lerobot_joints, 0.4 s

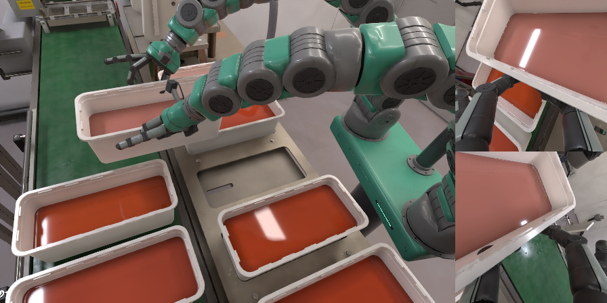R joints 1 13 7 16 34 14 -29, 867 -191 1087, 66 39 -64, 74 -21 64, 56, tips 0 -13 144, 12 17 146, -12 104 128. L joints -22 12 5 17 -4 12 42, 821 -22 1079, 61 -25 -75, -74 -52 -43, 55, tips 0 12 144, 12 -18 147, -12 -103 128. Camera 752 430 1558, -15 -62 -77, -99 16 7
{"right_j1.pos": 1.2, "right_j2.pos": 12.6, "right_j3.pos": 6.6, "right_j4.pos": 16.3, "right_j5.pos": 33.9, "right_j6.pos": 14.0, "right_j7.pos": -28.6, "right_grip.pos": 45, "right_thumb_x.pos": 0.0, "right_thumb_y.pos": -12.8, "right_thumb_z.pos": 144.5, "right_index_x.pos": 11.5, "right_index_y.pos": 17.5, "right_index_z.pos": 146.4, "right_middle_x.pos": -11.5, "right_middle_y.pos": 103.6, "right_middle_z.pos": 127.7, "left_j1.pos": -21.7, "left_j2.pos": 11.6, "left_j3.pos": 5.1, "left_j4.pos": 16.7, "left_j5.pos": -3.7, "left_j6.pos": 12.3, "left_j7.pos": 42.5, "left_grip.pos": 44, "left_thumb_x.pos": 0.0, "left_thumb_y.pos": 11.6, "left_thumb_z.pos": 144.0, "left_index_x.pos": 11.5, "left_index_y.pos": -17.7, "left_index_z.pos": 147.4, "left_middle_x.pos": -11.5, "left_middle_y.pos": -103.5, "left_middle_z.pos": 128.4}

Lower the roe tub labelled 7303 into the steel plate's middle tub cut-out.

{"right_j1.pos": -0.2, "right_j2.pos": 8.1, "right_j3.pos": 7.3, "right_j4.pos": 22.0, "right_j5.pos": 33.4, "right_j6.pos": 10.6, "right_j7.pos": -30.6, "right_grip.pos": 45, "right_thumb_x.pos": 0.0, "right_thumb_y.pos": -11.6, "right_thumb_z.pos": 145.5, "right_index_x.pos": 11.5, "right_index_y.pos": 19.7, "right_index_z.pos": 147.5, "right_middle_x.pos": -11.5, "right_middle_y.pos": 103.8, "right_middle_z.pos": 127.6, "left_j1.pos": -21.2, "left_j2.pos": 7.4, "left_j3.pos": 4.9, "left_j4.pos": 21.6, "left_j5.pos": -8.6, "left_j6.pos": 10.6, "left_j7.pos": 47.9, "left_grip.pos": 44, "left_thumb_x.pos": 0.0, "left_thumb_y.pos": 11.9, "left_thumb_z.pos": 144.9, "left_index_x.pos": 11.5, "left_index_y.pos": -16.6, "left_index_z.pos": 146.9, "left_middle_x.pos": -11.5, "left_middle_y.pos": -103.8, "left_middle_z.pos": 128.4}
